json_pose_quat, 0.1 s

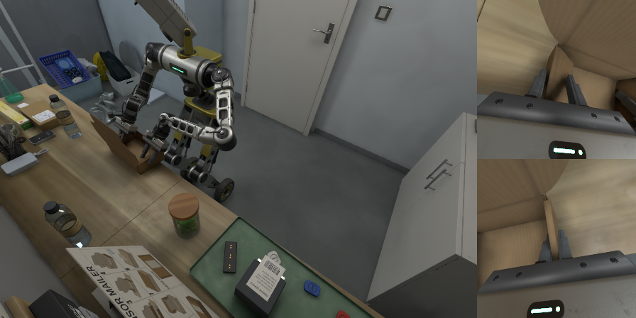R 445 -121 773, 62 -1 -78, -2 -100 0, 9. L 445 97 805, 64 -12 -76, 0 -99 16, 39. Base. Camera 825 835 1602, -59 -37 -72, -59 81 7
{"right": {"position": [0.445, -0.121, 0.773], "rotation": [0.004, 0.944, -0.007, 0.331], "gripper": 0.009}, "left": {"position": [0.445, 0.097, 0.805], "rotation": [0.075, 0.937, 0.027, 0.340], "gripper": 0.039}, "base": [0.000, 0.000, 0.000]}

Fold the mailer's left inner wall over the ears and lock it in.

{"right": {"position": [0.445, -0.119, 0.768], "rotation": [-0.001, 0.942, 0.001, 0.334], "gripper": 0.000}, "left": {"position": [0.445, 0.099, 0.784], "rotation": [0.017, 0.943, 0.008, 0.333], "gripper": 0.029}}
